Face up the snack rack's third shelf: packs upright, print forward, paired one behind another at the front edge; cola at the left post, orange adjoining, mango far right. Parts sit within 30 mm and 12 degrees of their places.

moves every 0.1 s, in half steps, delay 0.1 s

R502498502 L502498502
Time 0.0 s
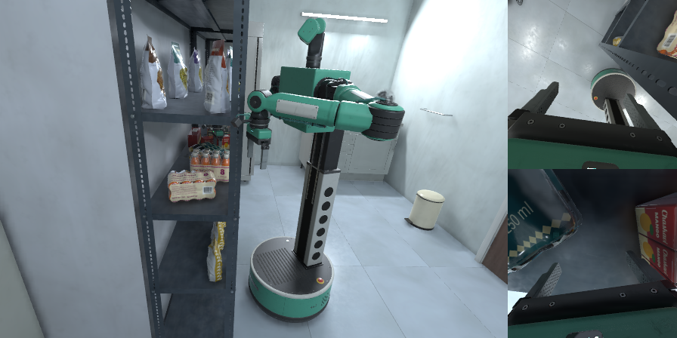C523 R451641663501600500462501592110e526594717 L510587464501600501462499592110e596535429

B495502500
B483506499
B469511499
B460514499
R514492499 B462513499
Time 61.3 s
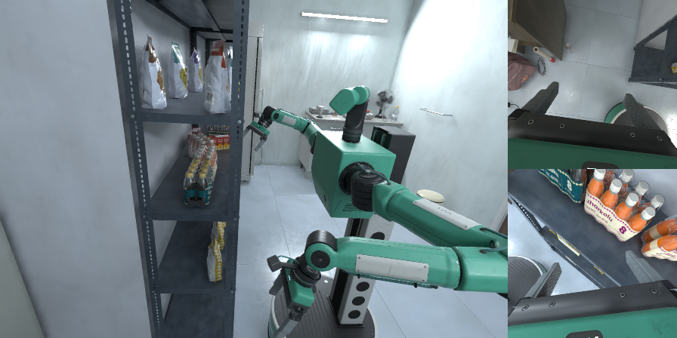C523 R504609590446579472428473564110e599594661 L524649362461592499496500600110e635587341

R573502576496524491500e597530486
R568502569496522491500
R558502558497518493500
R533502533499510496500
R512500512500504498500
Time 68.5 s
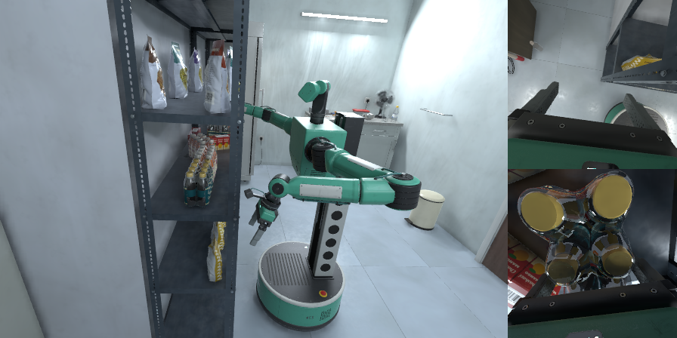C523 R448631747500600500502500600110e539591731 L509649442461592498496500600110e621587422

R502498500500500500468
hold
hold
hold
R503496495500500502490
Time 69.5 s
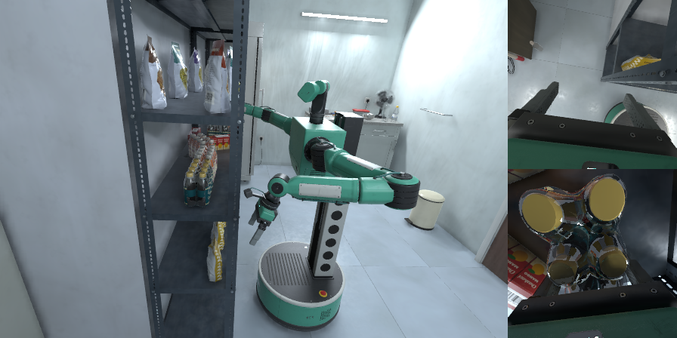C523 R447631747501600500502500600090e538591731 L509649443462592498496500600110e621587422

hold
R503466495
R501468496500500502500
hold
R506482497
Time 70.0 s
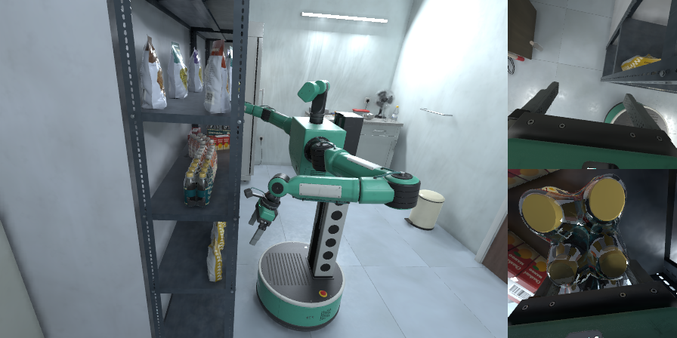C523 R447627747500600500502500600090e538590731 L509649443461592498496500600110e621587422

hold
hold
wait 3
R505480493
R504478491
R505478493
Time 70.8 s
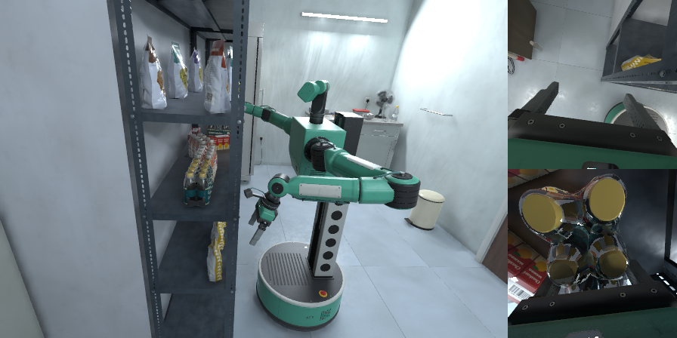C523 R447627747500600500502500600090e538590731 L509649443461592498496500600110e621587422

hold
R505480495
hold
R507480497
R534482496500496502500
R566482496500492502500
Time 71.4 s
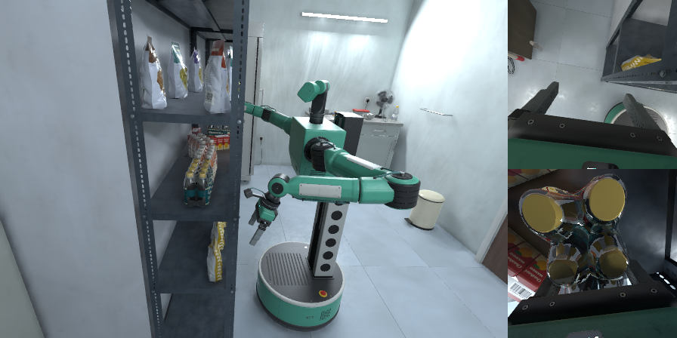C523 R448627746500600500502500600090e539590731 L509649443462592498496500600110e621587422

R597480498500488500500
R611480496500486500500
R614482491500484500500
R612482487500484500500
R608482482500484500500
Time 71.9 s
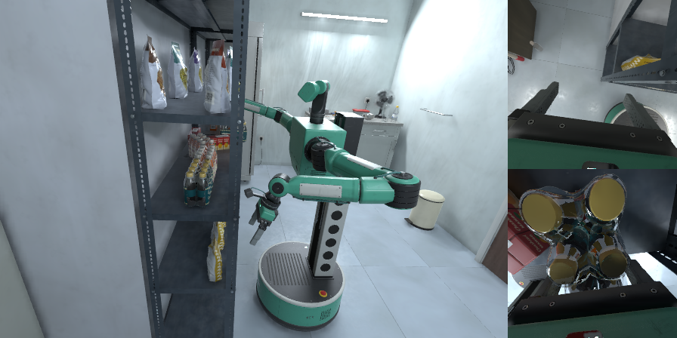C523 R475627745499600500489500599090e563593740 L509649443461592498496500600110e621587422

R610484477500482500500
R610484469502480500500e598514502 Le495500497
R606482460502480500500
R597482443500478500500
R586484429500476498500
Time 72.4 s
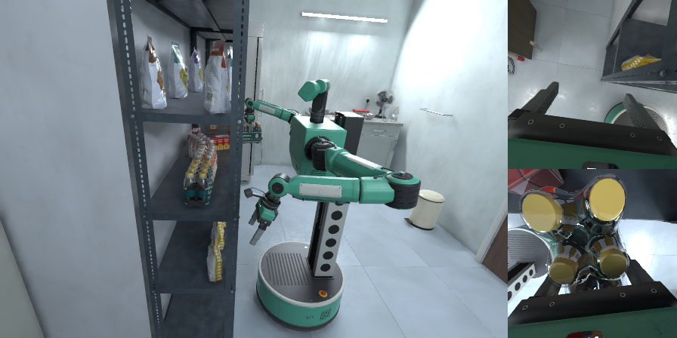C523 R503627738499600501471499596090e591596741 L509649443461592498496500600110e621587422

R567484412500476500500
R550484399500476500500
R533484392500478500500
R518484391500478500500e476502504
R504486389500478500500
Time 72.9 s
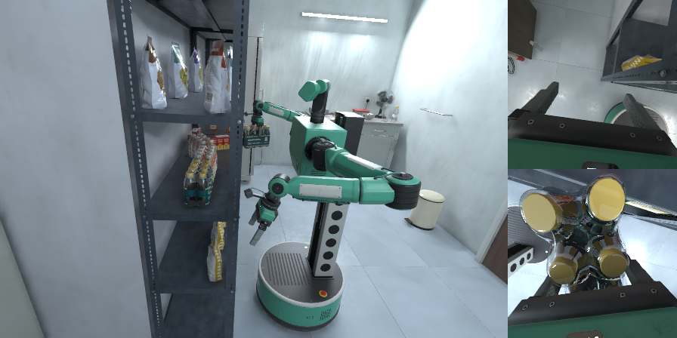C523 R517626713499600501451499587090e603597739 L509649442461592498496500600110e620587422

R495486387500478500500
R487484386500478500500
R481484388500476500500
R475486389498476500500
R472486391498478500500
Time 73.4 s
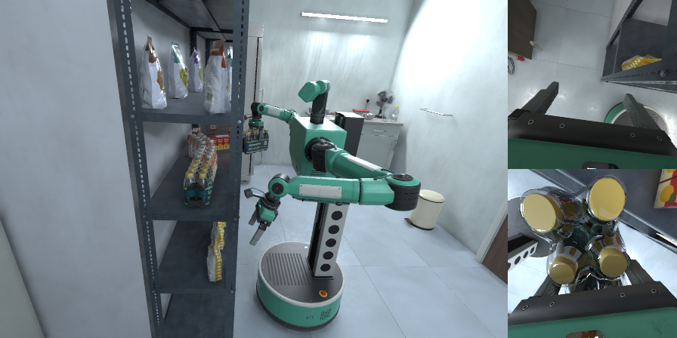C523 R513626683500600500434499575090e585595741 L509649443461592498496500600110e620588422

R472486391500478500500
R468484392500476502500e369474476
R466484394500476502500
R466484394500478500500
R466486392500478500500
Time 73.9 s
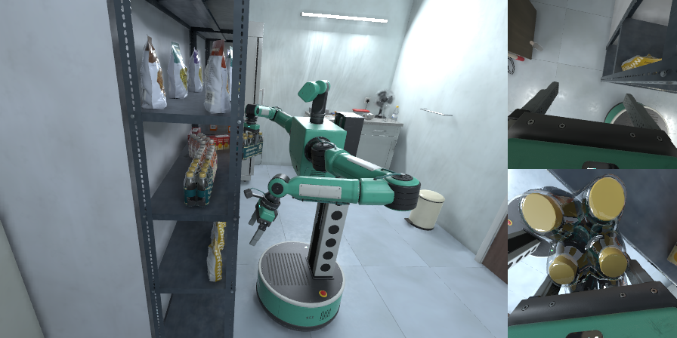C523 R504626655499600501419499559090e551589736 L509649442461592498496500600110e621588422

R466486394500476500500e378476435
R468486394498476500500e389474427
R468484394498476500500 Le494498499
R468484394500476500500
R470484394500476500500
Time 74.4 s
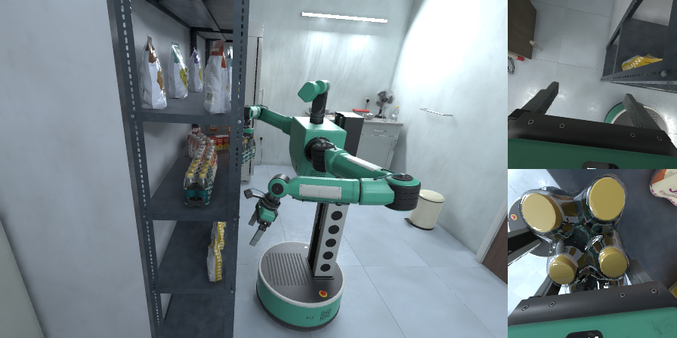C523 R494626626500600500408500540090e519584718 L509649442462592498496500600110e621588422

R472486393498478500500
R474486395498480500500
R476486393500480500500
R480484392500480502500
R482484392498482502500e450490397
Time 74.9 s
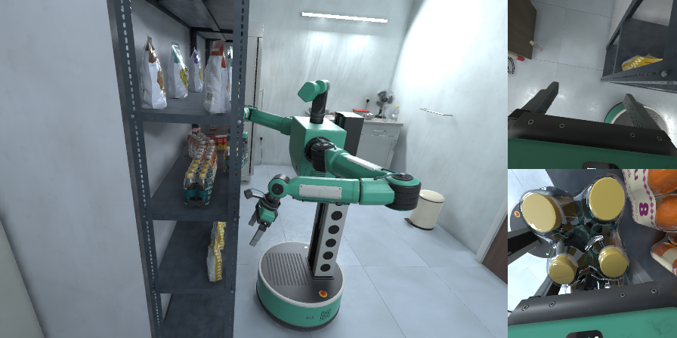C523 R486627597500600501402500520090e497582692 L509649442461592498496500600110e621587422

R484486393498484500500e459490398
R486486393498486500500e464494395
R488484392498488500500e472490391
R492484394498490500500e478494392
R494482391498490500500e484494391
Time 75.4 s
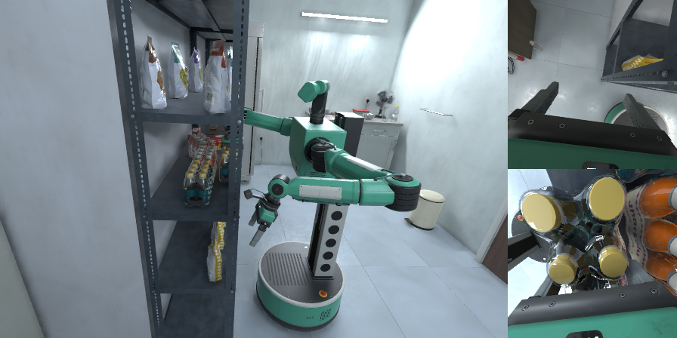C523 R481627568500600500400500506090e485581663 L509650442462592498496500600110e621587422

R496482391498492500500e491490388
R498484392500494500500e498492391
R498484392500494500500e504496389
R498484391498494500500e511494386
R499484396498496502500e517496395
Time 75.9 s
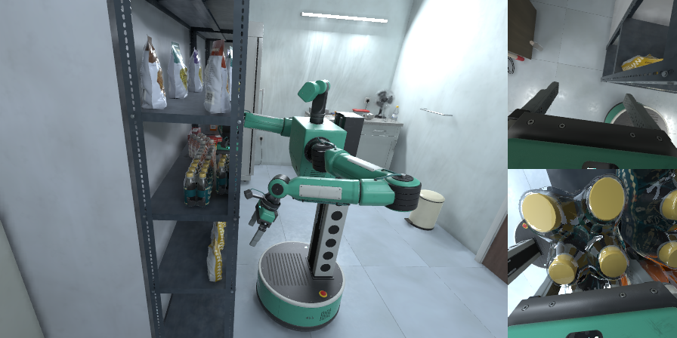C523 R479626538500600501400500499090e483580634 L509650442461592498496500600110e621587422

R500484404498496502500e522496402
R501488427e522496421
R501496453e516500446
R500502480e509504472
R501520496500500500520e504510487
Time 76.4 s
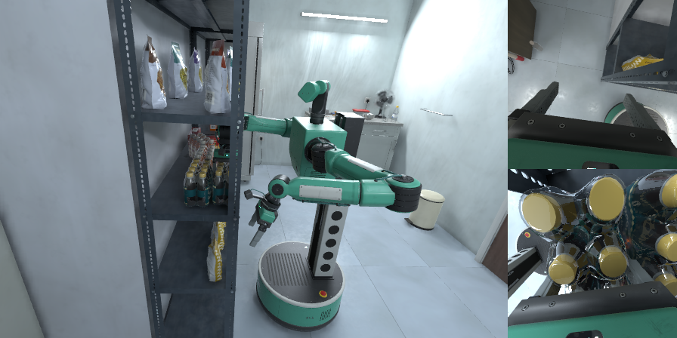C523 R478628517499600500400499497090e488580611 L509650442461592499496500600110e621587422

R502514502e502506491
R504502501e503502493
Re503504493
R500504502
hold
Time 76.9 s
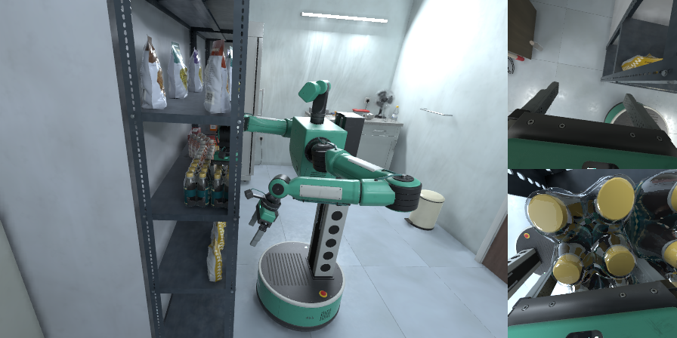C523 R478631517499600500400499497110e488581610 L509650442461592499496500600110e621587422

hold
hold
hold
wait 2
R503498504
R501500506
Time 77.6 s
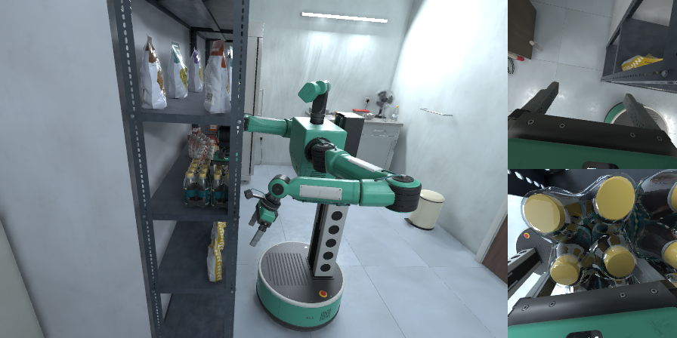C523 R478631517499600500400499497110e488581610 L509650442461592498496500600110e621588422

R500500508
hold
R503498504
hold
hold
R503482504
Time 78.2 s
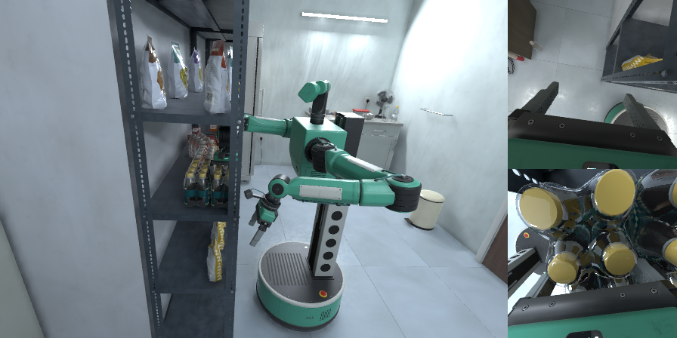C523 R478632518499600500400499497110e488582610 L509649442461592498496500600110e621588422

R503466504496498499500
R503458504486496499500
R503460506474494501500
R503466514468492502500
R504472520464490503500
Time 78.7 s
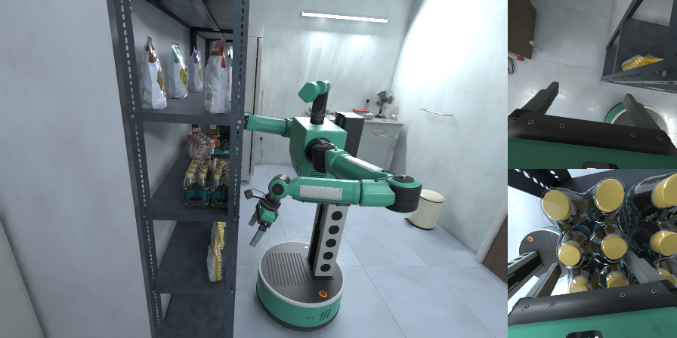C523 R478624518500599490400499494110e486581616 L509650442461592499496500600110e621588422

R503476526464490505500e483522585
R501476536465490509500
R498476555466492513500
R494478576470494516500
R491480593477496519500
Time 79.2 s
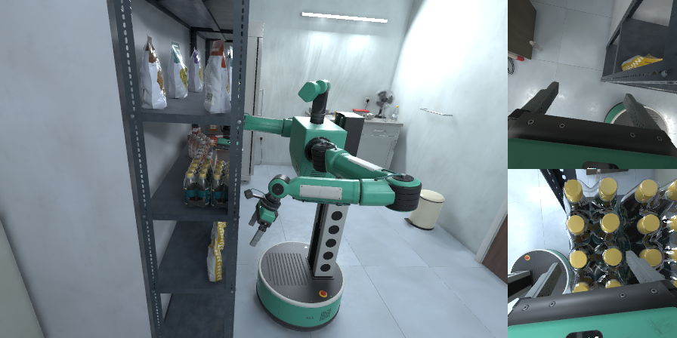C523 R478618527495590457402488487110e482587642 L509650442461592499496500600110e621587422

R487484602486498521500
R483490605494498521500e523506614
R479492606498500521500e530500606
R474494609501502518500e535502601
R469494607503500516500e540504594
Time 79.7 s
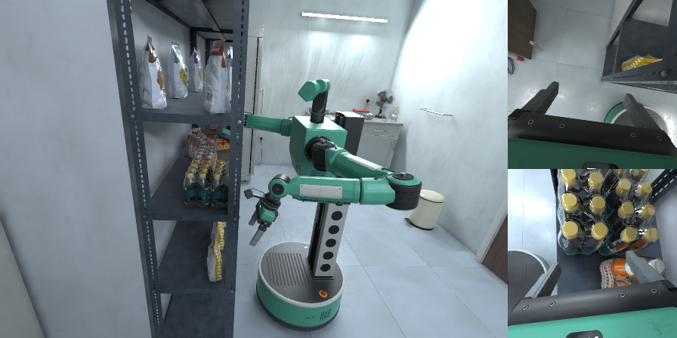C523 R473614554479582446406468488110e488591674 L509649442461592499496500600110e621587422

R465492604505498513500
R462496603505498513500
R458496601505498513500
R454496602506496511500
R454496600508496511500
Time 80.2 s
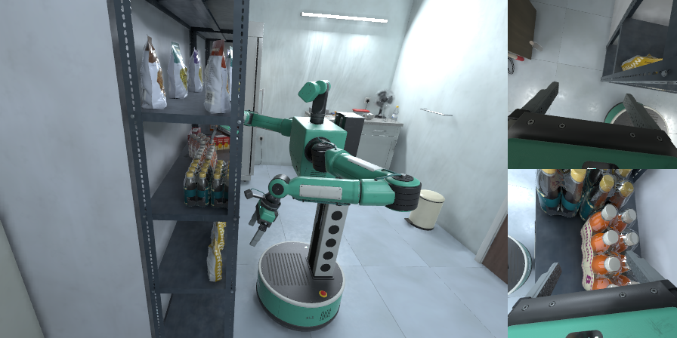C523 R463613583468580448412455485110e500593699 L509649442461592499496500600110e621587422

R452498601508494511500e549500558
R450500601510494510500
R450500601512494512500
R450500601517494513500
R452502601519496513500
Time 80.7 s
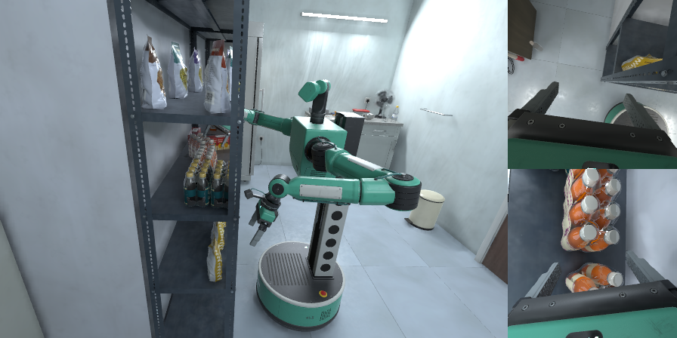C523 R449613610463580453418448476110e513594714 L509649442461592498496500600110e621587422

R458504591518496511500
R466504578516496511500
R480500546510498508500
hold
R502498500502500500500
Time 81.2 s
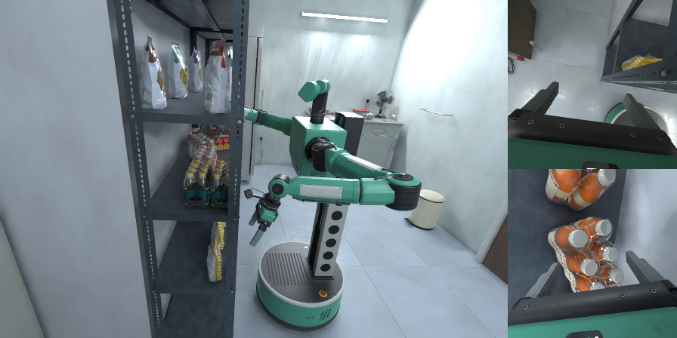C523 R439614632457582463424445465110e520594720 L509649442461592498496500600110e621587422

hold
hold
R502498502
hold
R493504507503498495500
R478516514512494488500e476490480 Le494500499
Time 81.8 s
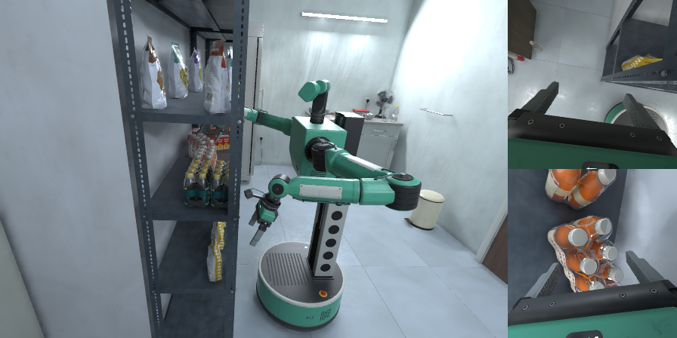C523 R439614632457583464424445464110e520594720 L509649442461592498496500600110e621587422

R467524520519492480500
R464524525522492476500
R471524522525492473500
R482524512527492472500
R493524503528492474500
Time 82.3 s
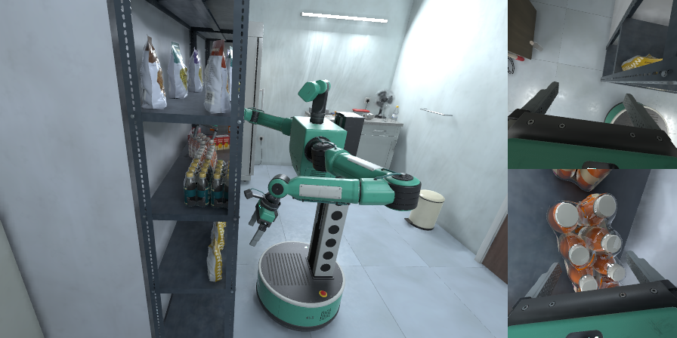C523 R430620637477594476419468451110e510591711 L509649442461592498496500600110e621587422

R500522498528494474500
R504520497525496479500
R504526499517498485500
R505528503511500492500
R505528505
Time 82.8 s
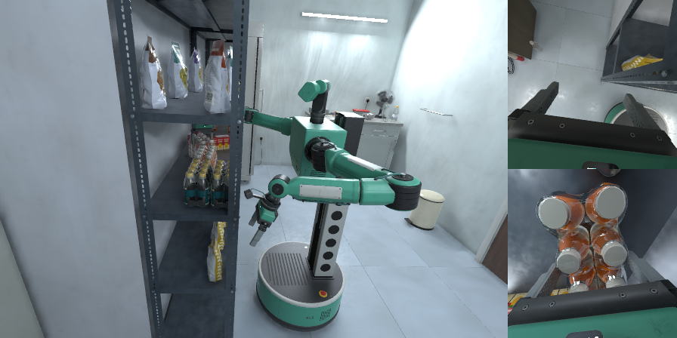C523 R429627636499600498418498443110e500588698 L509650442461592498496500600110e621587422

R502520502
hold
hold
R502498502500500500468
hold
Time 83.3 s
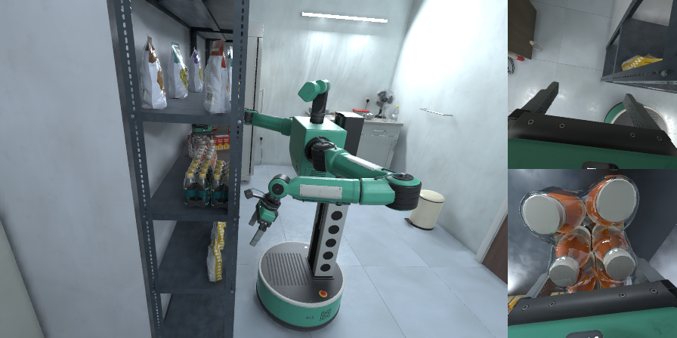C523 R430632637500600500418500443110e499590697 L509649442461592498496500600110e621587422

hold
hold
R505498503500500500490
R505490503500500500490
R505480503498500500490e497486496
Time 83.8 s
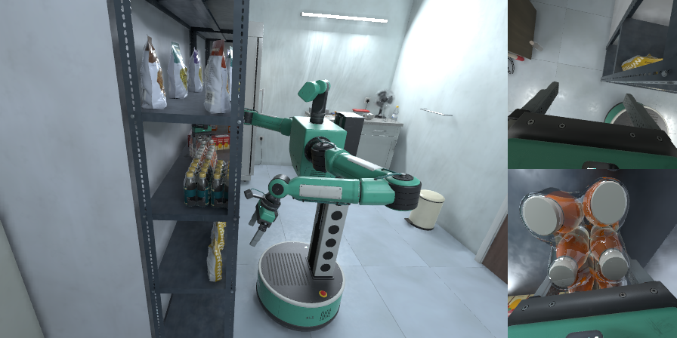C523 R429631636500600500418500443090e499590697 L509649442461592498496500600110e621587422

R505474503
R503468504
R502468502500500502500
hold
R506468497
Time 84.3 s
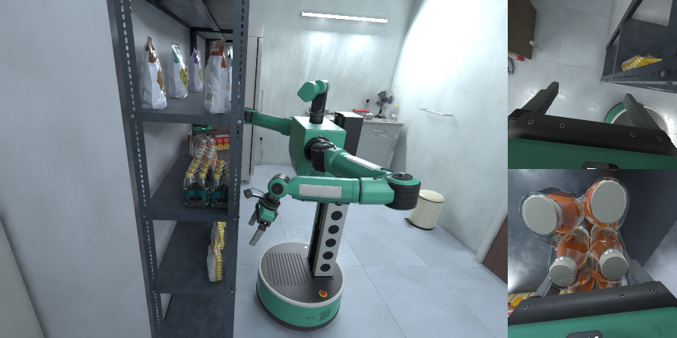C523 R429630637500600500418500443090e499588698 L509649442461592498496500600110e621587422

R504468499
hold
R510484498500502500500
R534484486500512500500
R564484474500522500500
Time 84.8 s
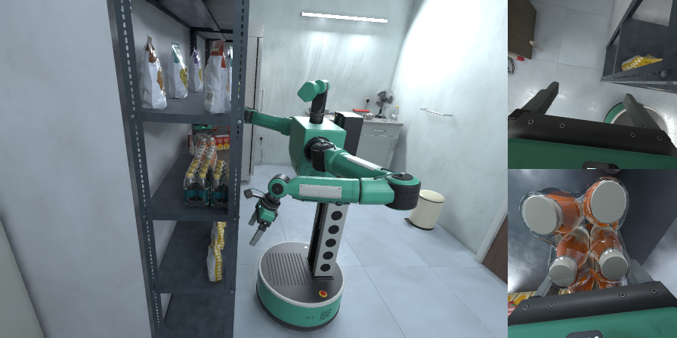C523 R430628636500600500417500445090e499588697 L509649442461592498496500600110e621587422

R593484474498524500500
R604482481498524500500e530502539
R606484480500518500500e527498534
R602484471500510500500e515492517
R587486445500500498500e495494493
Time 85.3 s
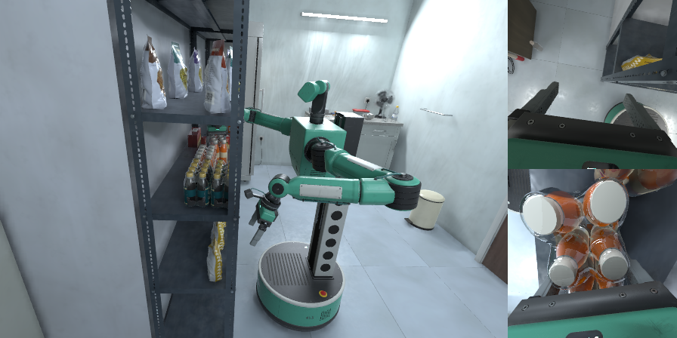C523 R455628630499600500407499463090e506589706 L509649442461592498496500600110e621587422

R569486422500492500500e473492466
R553486405500488500500e460490449
R542484401e453488434
R540484399498502500500e454486427
R538484399498510500500e455490421
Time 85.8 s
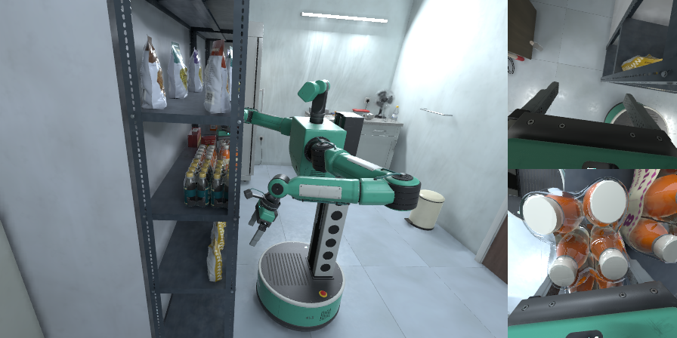C523 R471628607500600500408500460090e499587697 L509649442461592498496500600110e621587422

R535484402500518500500e458486416
R532484400500526500500e461480412
R524486410500532500500e468484416
R510486425498532500500e477488429
R495490452498528500500e485496454
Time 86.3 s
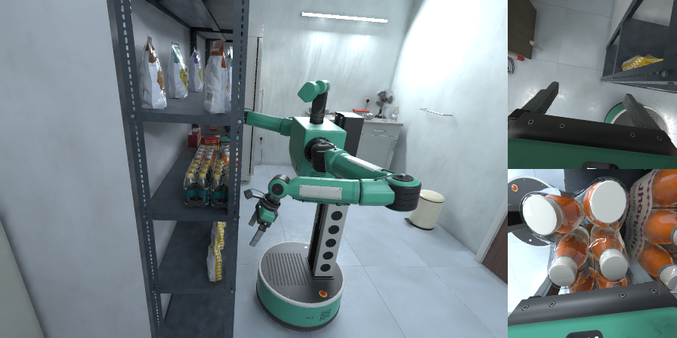C523 R478628580500600500401500483090e488584674 L509650442461592498496500600110e621587422

R485496476500520500500e492498469
R489504494500512500500e495502487 Le494498499
R496522501500504502520e498510500
R503512504e500500498
hold
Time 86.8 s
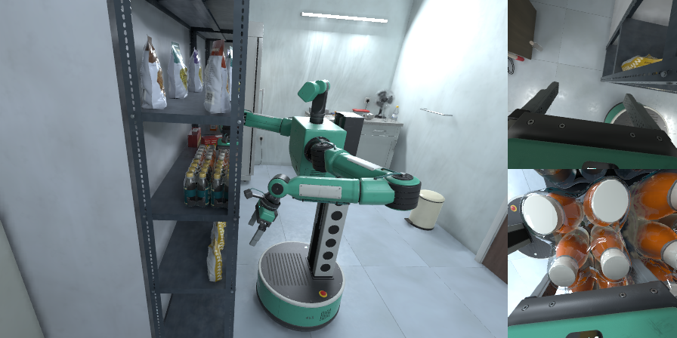C523 R476632574499600500400499496109e486585667 L509649442461592498496500600110e621586422

R501502504500500498500
hold
R501502504
hold
hold
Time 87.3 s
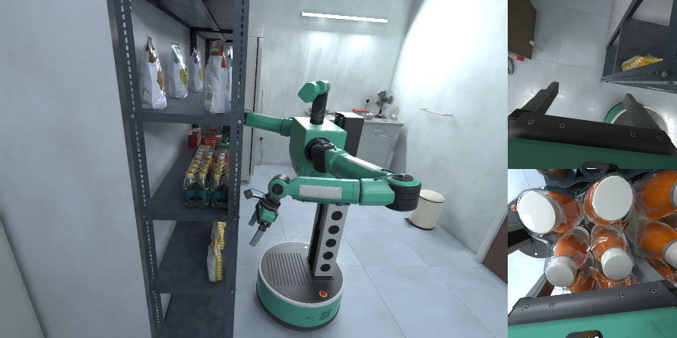C523 R476632575500600500400500496110e486585667 L509650442461592498496500600110e621587422

hold
R502484502
R502468502498500500500
R502458502489500504500
R502458500475500509500
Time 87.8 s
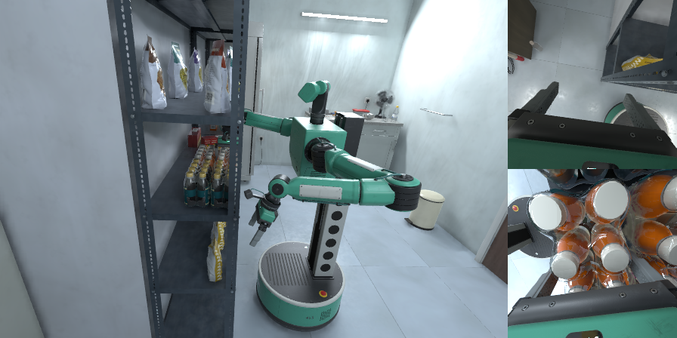C523 R476628574499600498400499496110e486584667 L509650442461592499496500600110e621587422

R503466506468500512500
R502476512466502513500
R502478524466504514500
R501478538469508518500
R502478563471512520500
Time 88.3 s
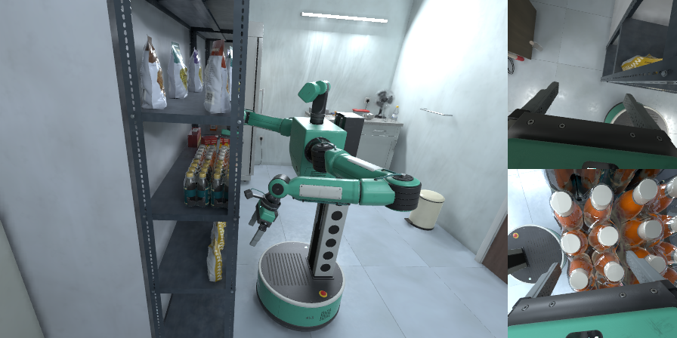C523 R476620578487594469401486501110e491587683 L509649442461592499496500600110e621587422

R502478585477516521500
R499484604485520517500e576510604
R498490608494524513500e579502597 Le498496498
R495496613500526510500e581502583
R492500611505526505495e576504571
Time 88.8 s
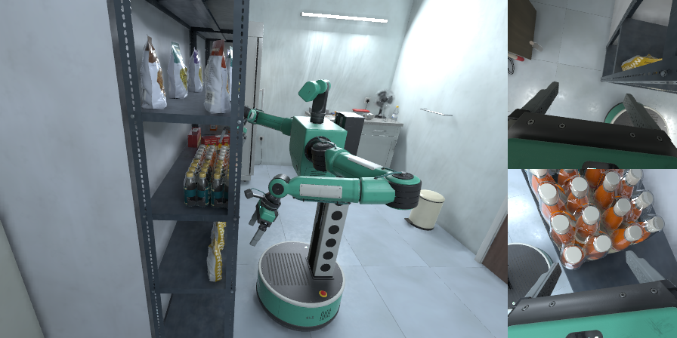C523 R475617603465585461407471522110e510591711 L509650442461592498496500600110e621586422

R489502614507526503500e579498565
R487508614510528500500
R483512615512530498500
R476512612513532495500
R472516611513532492500
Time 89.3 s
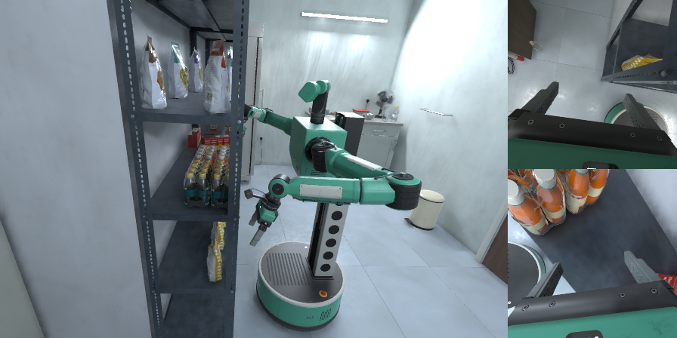C523 R471619634456587479416468543105e531592727 L509649442461592498496500600110e621587422

R469518607514532489500
R467520608516534489500
R465522608516534489500
R465520604517532491500e509496502
R465518604517532491500
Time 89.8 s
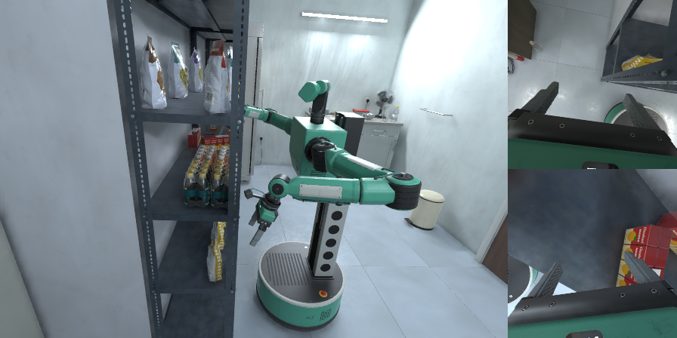C523 R462624664462593504429469563105e540593732 L509649442461592498496500600110e621587422

R467514596515528493500
R472512580513524495500
R484506546510514498500
R497500515504504499500
hold
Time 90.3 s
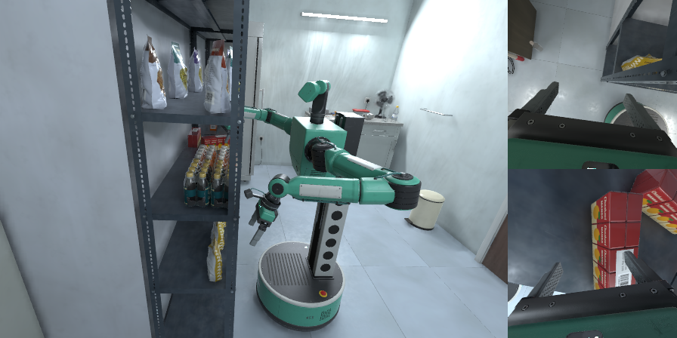C523 R455628683470593521441464572105e540593732 L509649442461592498496500600110e621587422

hold
hold
hold
R500498498
hold
R502498498
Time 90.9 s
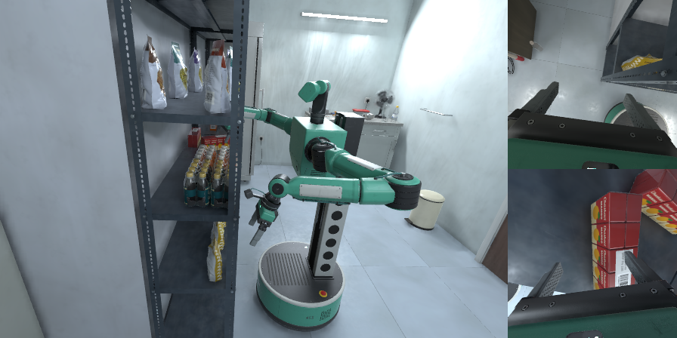C523 R455628683470593521441464572105e540593732 L509649442461592498496500600110e621587422

hold
hold
hold
R481506520497506494500
R461512542493514487500
R453512556488516482500
